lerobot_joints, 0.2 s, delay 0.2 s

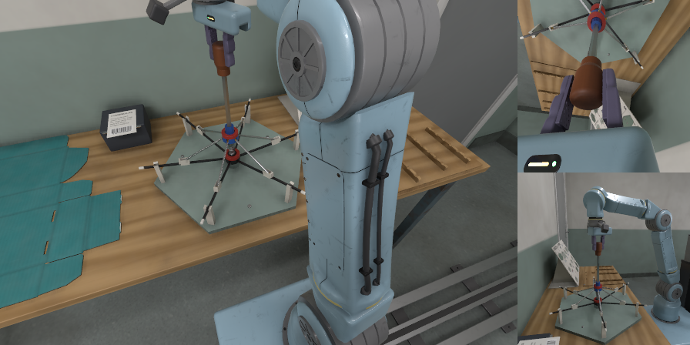R joints -9 13 1 70 -40 118 31, 504 77 1060, 1 0 -100, 88 48 1, 32. Torso joints 282. Base. Camera 14 159 1267, 63 -22 -75, -33 -95 0
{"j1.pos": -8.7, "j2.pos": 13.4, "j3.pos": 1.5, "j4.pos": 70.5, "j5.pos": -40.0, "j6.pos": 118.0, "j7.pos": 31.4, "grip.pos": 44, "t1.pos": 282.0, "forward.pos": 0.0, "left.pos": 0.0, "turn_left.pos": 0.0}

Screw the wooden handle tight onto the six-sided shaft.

{"j1.pos": -12.4, "j2.pos": 13.5, "j3.pos": -5.7, "j4.pos": 70.5, "j5.pos": -38.7, "j6.pos": 118.3, "j7.pos": 75.0, "grip.pos": 37, "t1.pos": 282.1, "forward.pos": 0.0, "left.pos": -0.2, "turn_left.pos": 0.0}
